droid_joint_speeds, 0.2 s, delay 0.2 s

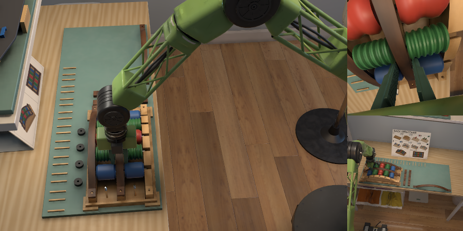R joints -15 49 92 0 38 -88, 906 220 874, 0 0 -100, -98 -22 0, 28. Torso joints 648. Base. Camera 646 1051 2001, 8 -68 -73, -99 -13 1

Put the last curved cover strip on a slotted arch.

[0.00, -0.03, 0.00, 0.00, 0.03, 0.00, 0.74, 0.001, 0.000, 0.000, 0.00]
